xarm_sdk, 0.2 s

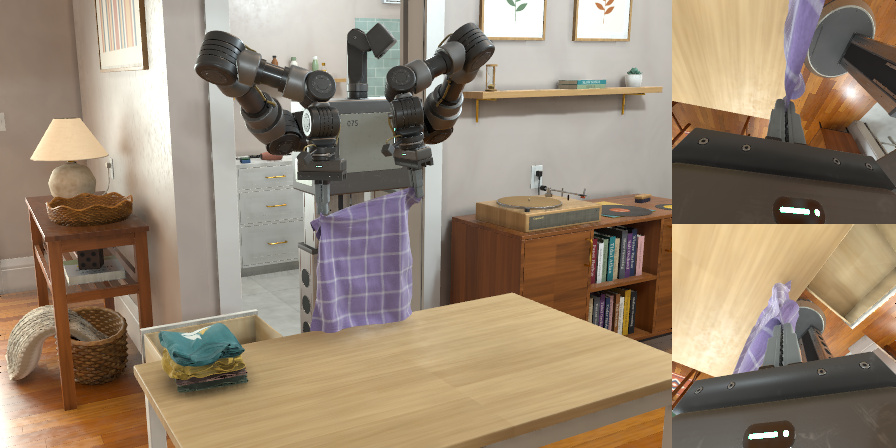R 402 -295 1130, 0 0 -100, -67 -75 0, 2. L 399 -19 1145, 1 17 -99, -100 1 -1, 2. Base. Camera 1903 -1036 1445, -87 45 -21, 46 89 -1
right.set_servo_cartesian([401.7, -295.0, 1129.5, -179.9, -0.2, -41.8])
right.set_gripper_position(13)
left.set_servo_cartesian([399.4, -18.6, 1145.5, -179.6, 9.6, -90.2])
left.set_gripper_position(14)
base.move(0.0, 0.0, 0.0)

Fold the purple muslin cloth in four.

right.set_servo_cartesian([406.9, -295.6, 1110.3, -179.9, -0.2, -42.3])
right.set_gripper_position(0)
left.set_servo_cartesian([404.5, -17.6, 1127.4, -177.6, 8.4, -89.9])
left.set_gripper_position(0)
